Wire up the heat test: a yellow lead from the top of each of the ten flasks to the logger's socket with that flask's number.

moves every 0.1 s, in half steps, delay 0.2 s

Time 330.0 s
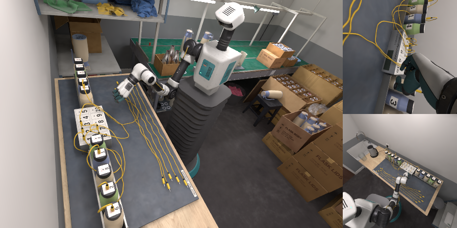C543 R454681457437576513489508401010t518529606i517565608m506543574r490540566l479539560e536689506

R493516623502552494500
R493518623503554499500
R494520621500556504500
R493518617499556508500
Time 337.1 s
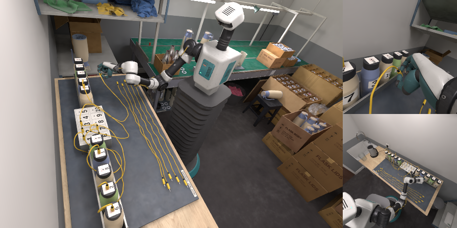C543 R422668488443582490431460560001t517536606i518559607m506545563r490543556l478542551e520685520

R475460459458534516500
R472462460458534514500
R468466460458534514500
R464474463460532515500
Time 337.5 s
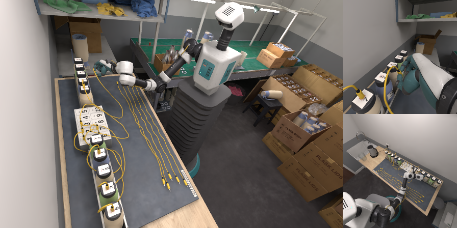C543 R416660479432571483453475585001t517536606i518559607m506545563r490543556l478542551e516678506

R461484468465528513500
R459494478475520510500
R462502486485510505500
R472506494
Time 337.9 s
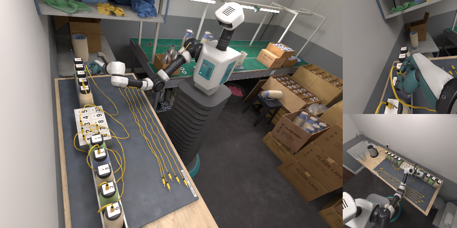C543 R407656471421559482474496597001t517536606i518559607m506545563r490543556l478542551e511669495

hold
hold
hold
hold
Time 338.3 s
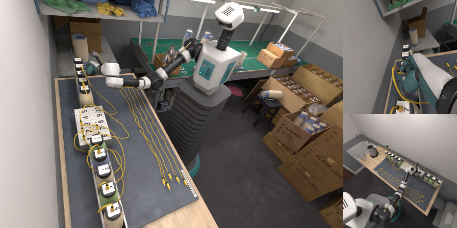C543 R402657470420557481477500597001t517536606i518559607m506545563r490543556l478542551e507664493

hold
hold
hold
hold
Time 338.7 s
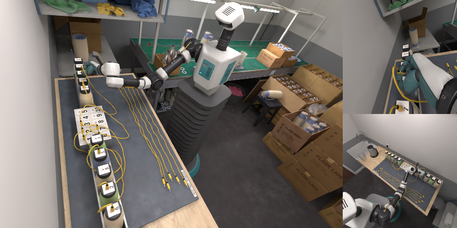C543 R402657470420557481477500597001t517536606i518559607m506545563r490543556l478542551e507664493

R506494502
hold
hold
Rt500505498i501494497
hold
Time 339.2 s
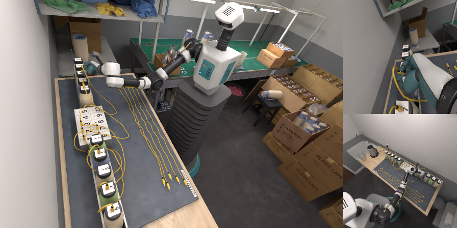C543 R402657470420557481477500597001t517536606i518559607m506545563r490543556l478542551e508664493

Rt501505498i501495498
hold
hold
hold
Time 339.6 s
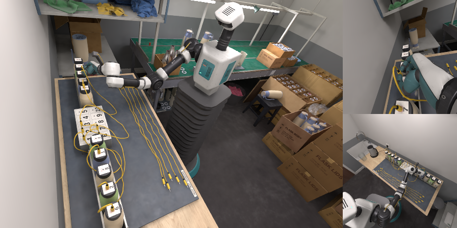C543 R402657470420557481477500597001t517536606i518559607m506545563r490543556l478542551e507664493

R500508496
R494518493501500498500
R496520494
R501514498
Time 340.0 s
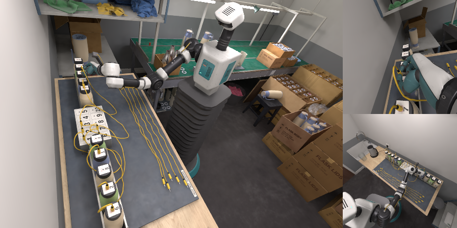C543 R402657470420557481477500597001t517536606i518559607m506545563r490543556l478542551e508664493

R504510501
R504508501
R503506499
R503506499
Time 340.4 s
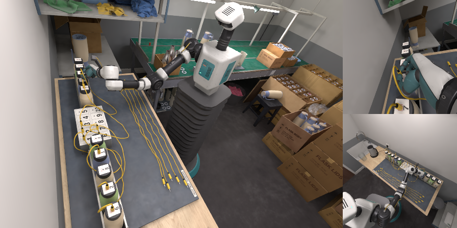C543 R401662470421558481477500597001t517536606i518559607m506545563r490543556l478542551e508665493

hold
hold
hold
hold
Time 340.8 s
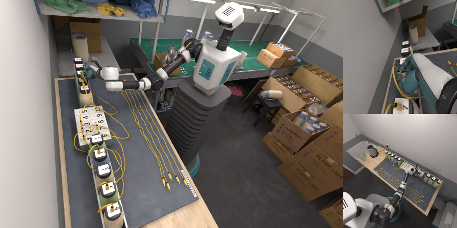C543 R401664469421558482477499597001t517536606i518559607m506545563r490543556l478542551e508665493

R503498499501500496500t501507497i501493497
R503498499504500495500t502510495i502490495m500500501r500500501
R503500499506500500500t502511494
R505502498507500505500i502489494
R506504500500500504500
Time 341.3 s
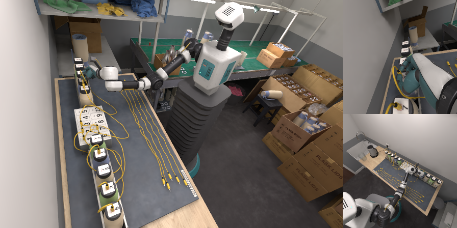C543 R401664469422560483477498597000t517536606i519559608m506545563r490543556l478542551e508664493

R504504501494500504500t502512493i502488493m500500499r500500499
R501504503491500501500t502515491i502486491
R501502503493500495500t502517490i502484490
R502500501500500496500t502513493i499488493r500501499
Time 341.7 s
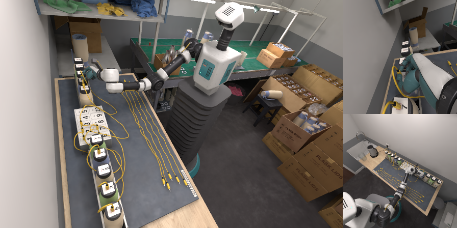C543 R401665469420558483477497597000t518537606i520558608m506545563r490543556l478542551e508666493

R503502499503500497500t502514492i500487492
Rt502517490i500485490
R502496501502500501500t502514492i497488493
Rt503517490i501485490
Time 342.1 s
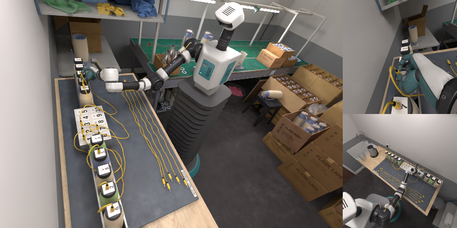C543 R401666469422559482477499597000t517537606i522558608m506545562r490544555l478542551e508665493

Rt504519487i503482488
Rt504521486i505481487
Rt504523483i505479485
Rt504524482i505478484
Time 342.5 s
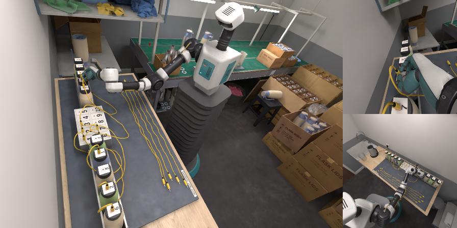C543 R401666470422559482477498597000t517537607i518558608m506545562r490544555l478542551e508665493

R504498500t502513492i502488493
R506496500t501500500i500499500
Rt500498500i500502500
Rt500495501i500505500
R503494499499500502500t500493501i499507500m500499503r500499502l500499501
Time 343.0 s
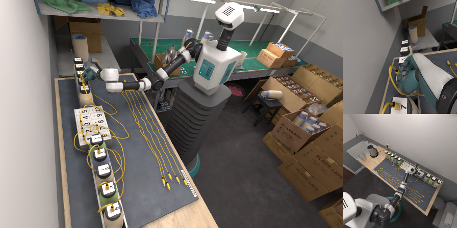C543 R401666470422560482477498597000t517536607i518557608m506545562r490544555l478542551e508665493

R500494500498502506500t500495500i499504500m500499506r500497504l501497503
R498496499497502508500r500498504l500499504
R496498499497502509500t501500499m500500506r500498507l500499503
R496496499m500500506l501499506
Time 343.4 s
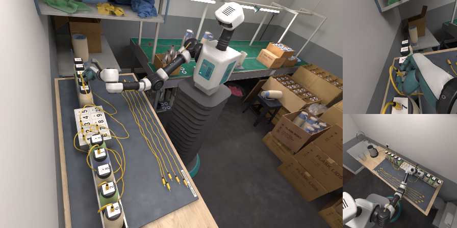C543 R401666469420558482478499597008t517530607i518564608m506544567r490541558l478540553e508666493

R500496500499500504500
Rr500500502
Rm500500502r500500502
hold
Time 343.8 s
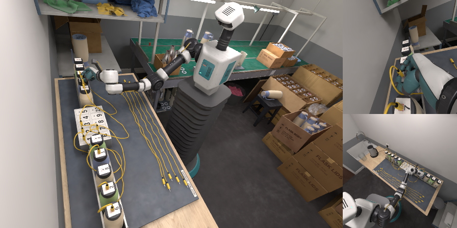C543 R400666469418554482478500598008t518531606i518564608m506544573r490540564l479539559e508666493

Rt500505500i501495500
hold
Ri501495500
Ri500495500
Rt500500498i500496498
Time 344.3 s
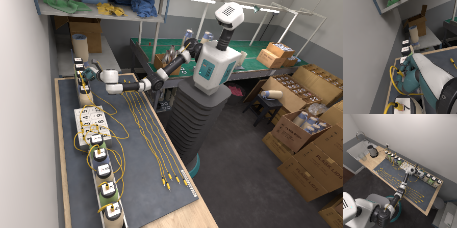C543 R400666469418554482478500598002t518535606i518560608m506544574r490540566l479539559e508666494

Rt501511493i502487492m500500497r500500498l500501498
Rt503521487i505480486r500500497l500500497
Rt503523485i505478484m500500497l501500497
Rm500500497r500500497l501500497
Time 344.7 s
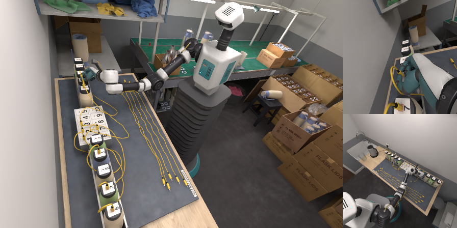C543 R400666469418554482478500598000t517535605i518557607m506544573r490540565l479539558e508666494

Rt503519489i505480487m500500497r500500497
Rt502515492i503484490m500500497l500500498
Rt502512493i503485491m500500497r500500497l500500498
Rt503515491i504483489m500500497l500500498
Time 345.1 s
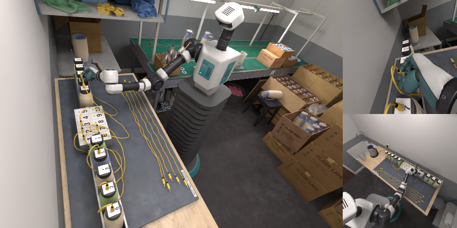C543 R400666469418554482478500598000t517537605i519557608m506544570r490540561l479539555e508666494

Rt502511494i503487492m500500497r500501497l500501498
Rt502513493i503485491m500500497l500501498
R504498500499500502500t503515491i504483489m500500497
R504500500t503518489i504481487m500501498r499501499l500501499
R506504500499500502500t503520488i505479485
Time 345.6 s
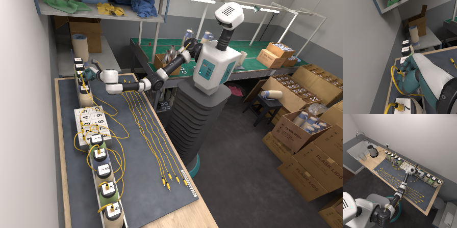C543 R400665469418554482478500598000t517536605i518557608m507544565r490541558l479540552e508666494

R504508500500500500500t503522486i505477483r499501499l500501499
R503510499502500494500t503523485i505477482r500501499
R503512499506500496500t504523485r500502499l500501500
R505514498508500503500
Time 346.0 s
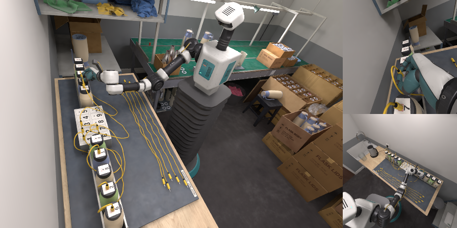C543 R400666469417553481478500598000t517537605i519557608m507545563r490542557l478541551e509666494

R507516498504500508500
R508516501493500506500
R506516502487500501500
R504512501488500493500
